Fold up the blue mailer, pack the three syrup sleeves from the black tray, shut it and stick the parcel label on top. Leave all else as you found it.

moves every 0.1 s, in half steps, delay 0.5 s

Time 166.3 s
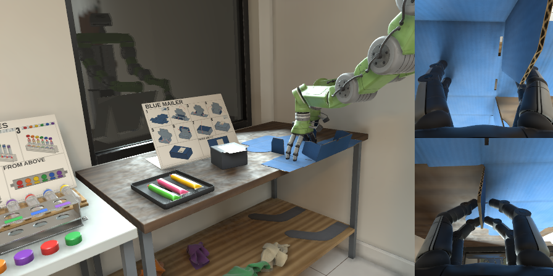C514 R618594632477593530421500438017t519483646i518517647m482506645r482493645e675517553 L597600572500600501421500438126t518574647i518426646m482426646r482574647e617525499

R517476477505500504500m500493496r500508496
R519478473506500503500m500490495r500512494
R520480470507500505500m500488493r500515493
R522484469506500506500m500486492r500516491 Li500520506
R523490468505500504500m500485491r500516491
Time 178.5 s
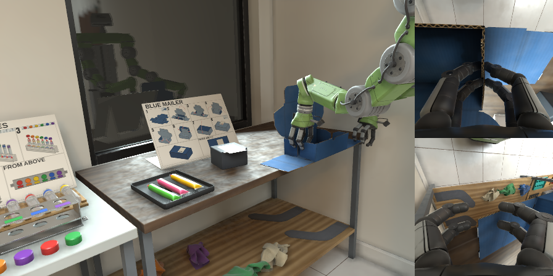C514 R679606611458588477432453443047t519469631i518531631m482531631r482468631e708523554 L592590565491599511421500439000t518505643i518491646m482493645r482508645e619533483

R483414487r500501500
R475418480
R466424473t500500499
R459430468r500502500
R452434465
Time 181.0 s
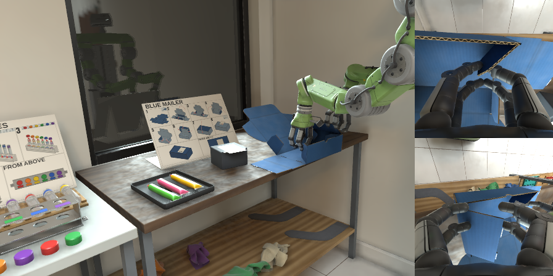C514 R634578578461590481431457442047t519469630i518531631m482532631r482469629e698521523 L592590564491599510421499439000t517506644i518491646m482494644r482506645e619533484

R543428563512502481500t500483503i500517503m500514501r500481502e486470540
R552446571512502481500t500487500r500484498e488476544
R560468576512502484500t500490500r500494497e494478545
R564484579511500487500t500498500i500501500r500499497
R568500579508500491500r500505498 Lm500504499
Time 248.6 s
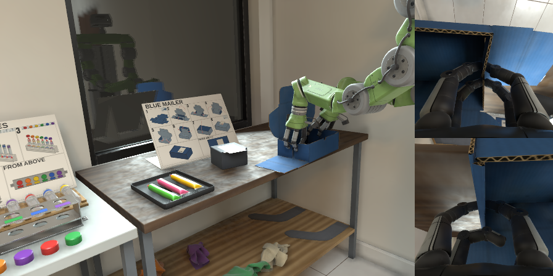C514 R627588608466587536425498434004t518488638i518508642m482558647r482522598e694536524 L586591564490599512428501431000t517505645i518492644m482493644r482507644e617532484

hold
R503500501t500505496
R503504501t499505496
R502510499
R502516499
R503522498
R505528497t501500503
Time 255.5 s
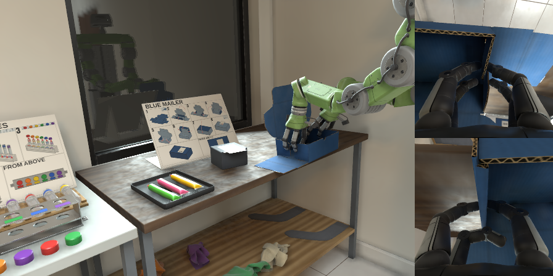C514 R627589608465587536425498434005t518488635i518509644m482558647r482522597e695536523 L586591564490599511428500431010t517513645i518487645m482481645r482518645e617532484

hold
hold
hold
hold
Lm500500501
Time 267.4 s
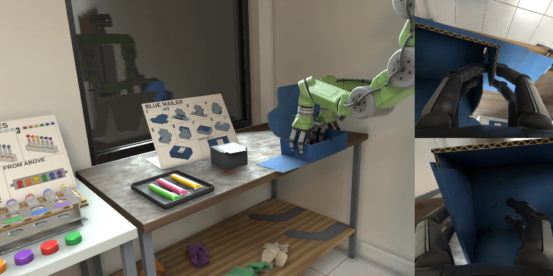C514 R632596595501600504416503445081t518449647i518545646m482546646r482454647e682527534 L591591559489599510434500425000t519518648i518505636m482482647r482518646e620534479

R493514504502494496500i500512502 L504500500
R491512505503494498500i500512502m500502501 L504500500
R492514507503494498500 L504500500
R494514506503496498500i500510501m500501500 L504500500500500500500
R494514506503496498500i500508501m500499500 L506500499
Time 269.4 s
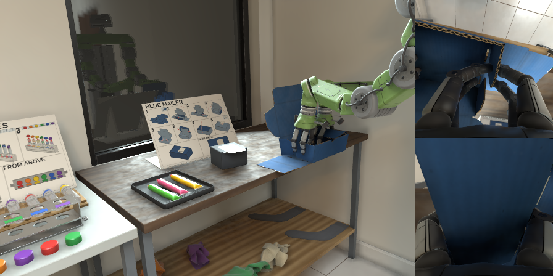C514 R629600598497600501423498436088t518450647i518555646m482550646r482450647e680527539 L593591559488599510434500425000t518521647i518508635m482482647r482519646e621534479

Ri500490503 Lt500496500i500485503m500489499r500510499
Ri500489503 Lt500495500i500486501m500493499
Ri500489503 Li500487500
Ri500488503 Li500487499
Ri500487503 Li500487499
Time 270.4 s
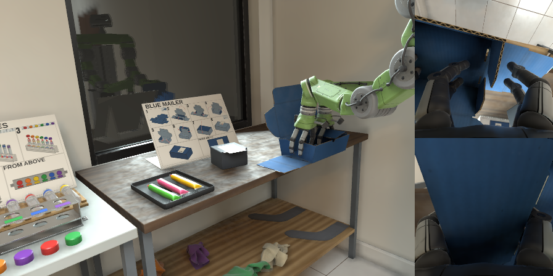C514 R629600598496600501423498436087t518450647i518553646m482550646r482450647e680527539 L593591559489599511434500425069t518549647i518464648m482451647r482549647e621534479

Ri500484503 L497504506
hold
Ri500483503
hold
Ri500482503
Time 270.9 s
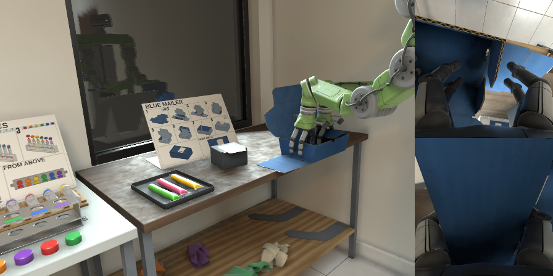C514 R629600598496600501423498436087t518450647i518553646m482550646r482450647e679527539 L593591559489599511434500425082t518549647i518451647m482451647r482549647e621534479

L499504505499502498500
Ri500481503 L498510517496508498500
R509534495i500481502 L498516529492516498500
Ri500480502 L498520533489518497500
L498520533490518494500
L498520533490518494500
Ri500480502 L496520530491518496500
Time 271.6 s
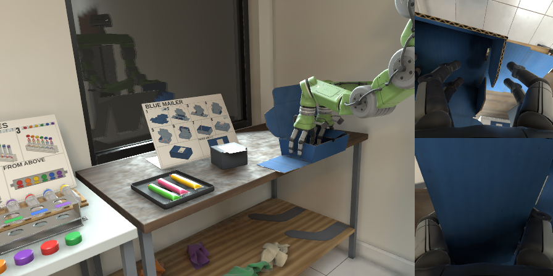C514 R629600598496600501423498436086t518450647i518552646m482550646r482450647e679527539 L593591560489599510433501426083t518549647i518451647m482451647r482549647e621533480

Ri500479502 L498522520
L500526507
L502528499500500500500
Ri500478502 L501532495
L501540490
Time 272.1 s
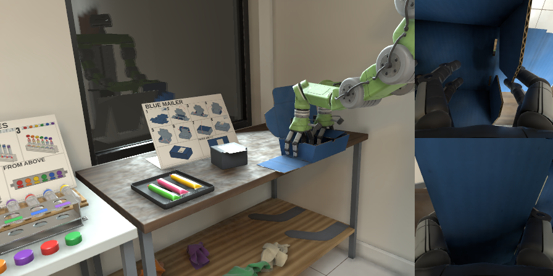C514 R629600598496600501423498436086t518450647i518552646m482550646r482450647e679527539 L592596568494600502422497437083t518549647i518451647m482451647r482549647e617528492

L502546487i500498502
Ri500478502 Li500501503
Ri500478502 L502546487i500504504
Ri500477502 Lt500500501i500507504m500499500r500500499
Li500507504r500499499
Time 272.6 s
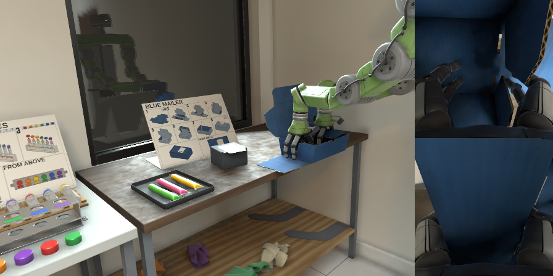C514 R629600598496600501423498436085t518450647i518552646m482550646r482450647e679526539 L592599569496600503420499440082t518549647i518451645m482451647r482549647e616526495

R508532498t500496500i500481503m500504500r500496500 Lt500498502i500507504
R510514497t500494500i500484503m500506500r500493500 L501546486t501497502i500507504
R510496497507500492500i500485503r500492499
R505484493508504498500i500487502r500494499
R498472489506508506500i500493501r500499500
R497460488500506512500i500501500
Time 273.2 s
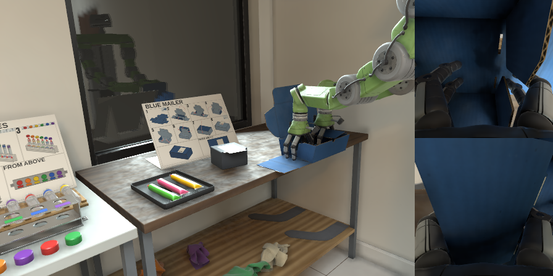C514 R629600598496600502422498437085t518450647i518551646m482550646r482450647e679527539 L593599570498600504420500440082t518551646i518453645m482451647r482549646e616526495

R499454494492502514500i500513498r500502501
R501456497487498517500i500516497
R503462501484498521500i500514497r500501500
R503470501482498522500
R503478501482498522500
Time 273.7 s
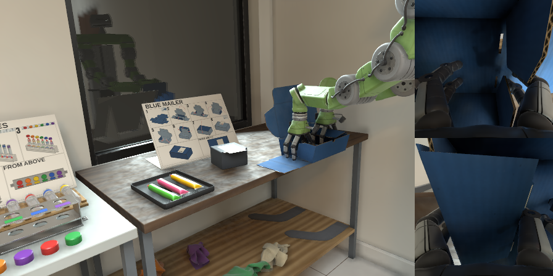C514 R630596596496600504420499440078t518445647i518538650m482556647r482442646e682527535 L593599570498600503419500441081t519551648i518454646m482450647r482549646e615526496

R503486501485498518500
R502494503489498513500i500501500
R499498503
hold
hold
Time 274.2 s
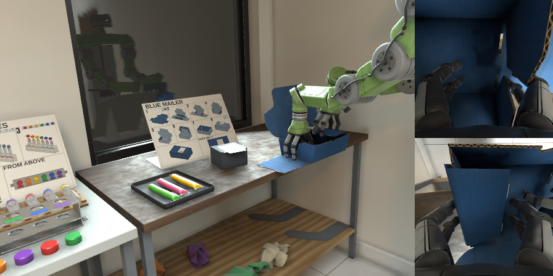C514 R630585594479598494422479441094t518444647i518554647m482556647r482444647e687525535 L593599570498600503419500441081t519551648i518454646m482450647r482549646e615526496

R497504502
hold
hold
R495506503
R494510506
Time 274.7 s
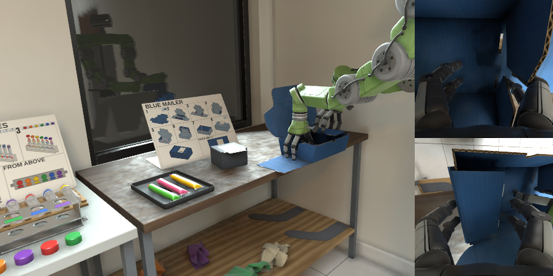C514 R631582594469594486426467442096t518444647i518556647m482556647r482444647e689524537 L593599570498600503419500441081t519551648i518454646m482450647r482549646e615526496

hold
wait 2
R500502504498500504500t500503500i500497500m500497500r500503500
R501502506494500506500t500505500i500495500m500495500r500505500
R502504508494498506500m500495500r500505500
R502504508495498507500t500499500i500495500m500495500r500505500
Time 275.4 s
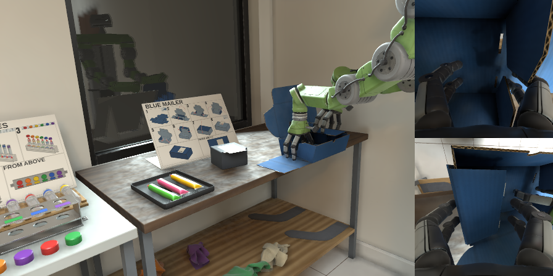C514 R631583594470594486425467442096t518444647i518556647m482556647r482444647e689524537 L593599570498600503419500441081t519551648i518454646m482450647r482549646e615526496

R504504507493500508500i500495500m500495500r500506500
R504504507493500508500i500495500m500495500
R504504507495500507500i500495500m500495500r500499500
R503506505494500506500i500495499m500495498r500498500
R501508506494500506500i500495497m500495496
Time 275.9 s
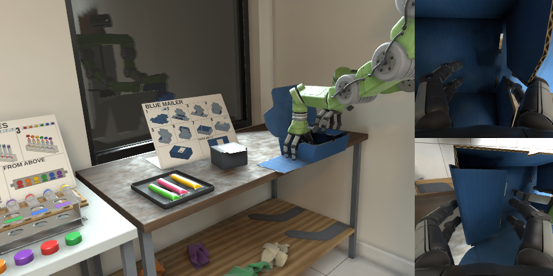C514 R631583595467593483427463442089t518448647i518552647m482552646r482447646e689524539 L593599570498600503419500441081t519551648i518454646m482450647r482549646e615526496

R501510506i500495495m500494493
R498514504502500499500i500495493m500495493
R497520502505500493500i500495493m500495493
R493526500510500485500i500493493m500495493
R493532500517502477500i500491493m500495493
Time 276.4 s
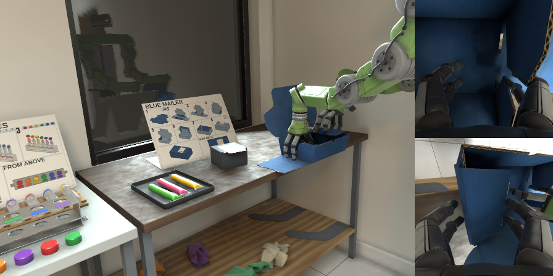C514 R633583596460589479430455444084t518445647i518545646m482545646r482450646e691524540 L593599570498600503419500441081t519551648i518454646m482450647r482549646e615526496

R495538503519502473500t500505500i500494500m500499500r500502500
R499544505519502473500t500512500i500487501m500493501r500511500
R503556505517504474500i500485503
R506568506515504473500
R510580506514504471500t500507500i500479498m500486497r500508500
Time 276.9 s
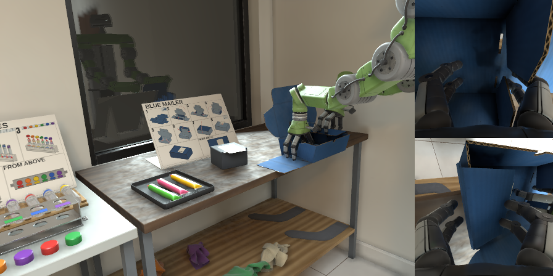C514 R633587596463591481429459443082t518445647i518543638m482536636r482450646e690525540 L593599570498600503419500441081t519551648i518454646m482450647r482549646e615526496

R513592506515506470500t500507499i500477496m500484495r500508499
R495512512497500499500t500508499i500476497m500482497r500509499 L495510512497500499500
R497510515496500500500t500507499i500477499m500484499r500511499
Rt500508499i500480498m500488499r500514499 Lt499502498i500498498r500501501
Rt500507499i500485498m500492499r500513498 Lt498502496i500493496
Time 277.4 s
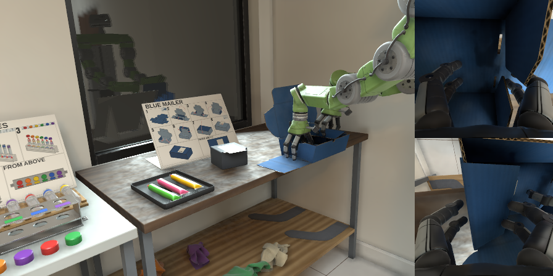C514 R632588597477597494424478439075t518456647i518547633m482540633r482459646e687526538 L592599569497600504420500440081t519549648i518452647m482450647r482549646e615526496

R507516492504500495500t500508499m500492500r500513498 Lt498503495i500493496
Rt500508499i500488500r500513498 Lt499502496i500489497
Rt500509499m500494500r500515498 Lt500500501i500494499m500501500
Rt500511498i500489499m500494499r500517496 L498500492t501499503i500499502
Rt500512498i500488499m500493499r500518496 L492490482t501498503i500503502
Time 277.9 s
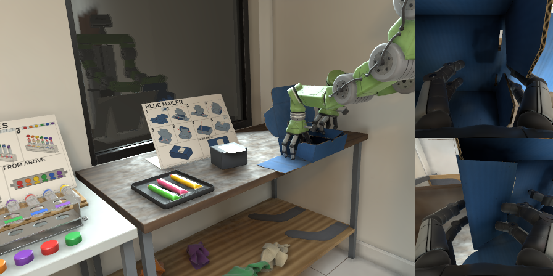C514 R630588599478597494424479439055t519462646i518533627m482526627r482463646e686525538 L591599572499600504420501440075t519549648i518457648m482450647r482549646e615525496

Rt500512498i500487499m500492499r500520496 L487484473500498500500i500504502
Rt500513497m500491498r500520495 L486484467i500503501
Rt500514497i500486498r500522495 L487488466497496499500
Rt500515496i500485497m500490497r500523494 L488490468
Rt500516497i500484497r500525494 L492492474497496499500
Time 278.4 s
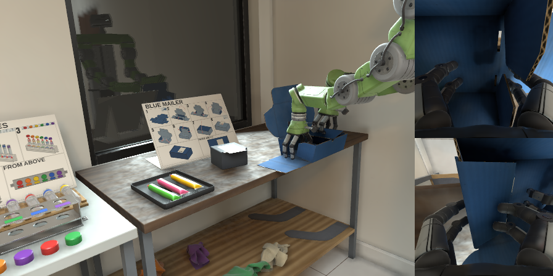C514 R630588599479598495423480439050t518463647i518529627m482523627r482464646e686525538 L592599571497600504420500440088t518551645i518446644m482450647r482549647e615526496

Rt500517496m500491498r500526493 L496496484498498501500
Rt500518496i500482496r500527493
Rt500519495m500492499r500528492
Ri500481495m500491498r500529491
Rt500520495i500480495m500490498r500530491
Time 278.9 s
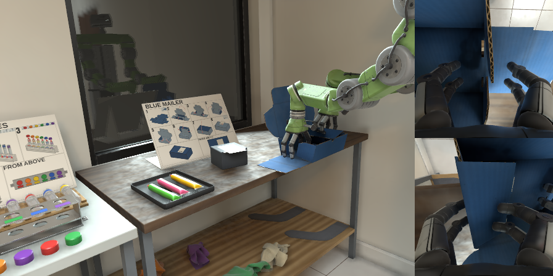C514 R630588599479598495423481439050t518463646i518529627m482522626r482465646e686525538 L588596563498600503421500438083t518549646i518450646m482451647r482550647e615529489

Rt500521494m500489498r500531490 L501500497
Rt500521494i500483497m500489498r500532489
Rt500522493i500483497m500489498r500534488
Lt500492500i500509500m500510500r500491500
Rt500524493i500481496m500488497r500536487 Lt500476500i500516500m500516500r500483500
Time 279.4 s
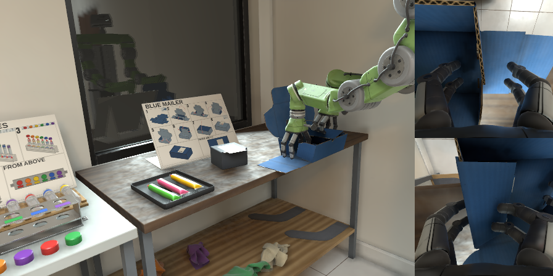C514 R630588600479598496423481439048t518464646i518528626m482520625r482466646e686525538 L588595561497600502422499437083t518549646i518450646m482451647r482550647e615529487

Rt500524493m500487497r500537486 Lt500477501i500517500m500517500r500482500
Rt500526480i500475493m500481495r500537473 Lt500479500i500515499m500515499r500484499
Rt501527476i500466489m500471490r500537461 Lt500480498i500514499m500514499r500485499
Rt501529471i500467490m500471491 Lt500479497i500513500m500514499r500486499
Rt501524478i500473495m500475494r500527473 Lt500481496i500512500m500513499r500487499
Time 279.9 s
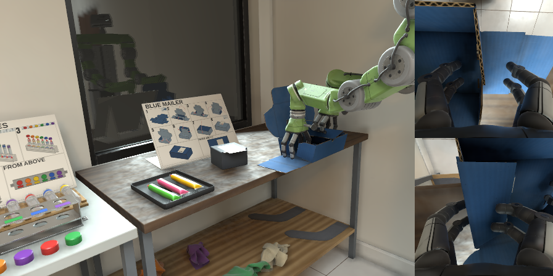C514 R630588600479598496423481439044t518465646i518526625m482519624r482467646e686525538 L588595561497600502422499437075t518545646i518454646m482455647r482546647e615529487

Rt500518486i500486503m500485502r500519485 Lt500487497i500512499m500513499r500487498
Rt501513491i500495509m500494508r500514490 Lt500487496i500513498m500513498r500487498
Rt501511492i500498510m500499510r500513491 Lt500494498i500513497m500513497r500487497
Lt500499500i500514496m500512497r500487496
Rt501519489i500491507m500493506r500521488 Lt500505501i500515495r500486495
